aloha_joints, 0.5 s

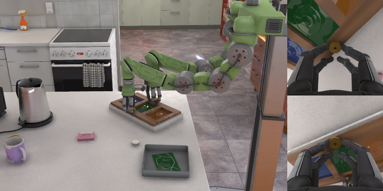R joints -23 5 58 51 117 152 18, 519 -11 63, 0 0 -100, -52 85 0, 25, tips 18 -20 147, 18 21 147, -18 13 145, -18 -13 145. L joints -7 28 39 41 53 -138 -26, 629 125 64, 0 -1 -100, -7 100 -1, 26, tips 18 21 147, 18 -21 147, -18 -11 144, -18 13 145. Torso joints 774. Base. Camera 229 1769 918, 17 -89 -42, -98 -19 -1
[-0.131, 0.493, 0.683, 0.714, 0.921, -2.409, -0.455, 0.20, 0.018, 0.021, 0.147, 0.018, -0.021, 0.147, -0.018, -0.011, 0.144, -0.018, 0.013, 0.145, -0.403, 0.086, 1.013, 0.893, 2.037, 2.649, 0.319, 0.20, 0.018, -0.020, 0.147, 0.018, 0.021, 0.147, -0.018, 0.013, 0.145, -0.018, -0.013, 0.145, 0.774, 0.000, 0.000, 0.000]

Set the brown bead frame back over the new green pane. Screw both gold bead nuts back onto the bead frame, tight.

[-0.164, 0.513, 0.554, 0.878, 1.017, -2.539, -1.468, 0.08, 0.018, 0.013, 0.144, 0.017, -0.009, 0.143, -0.018, -0.009, 0.143, -0.018, 0.011, 0.143, -0.368, 0.044, 1.052, 0.905, 2.018, 2.668, 1.410, 0.07, 0.018, -0.007, 0.141, 0.018, 0.000, 0.139, -0.018, 0.000, 0.140, -0.018, -0.001, 0.140, 0.773, 0.000, 0.000, 0.000]
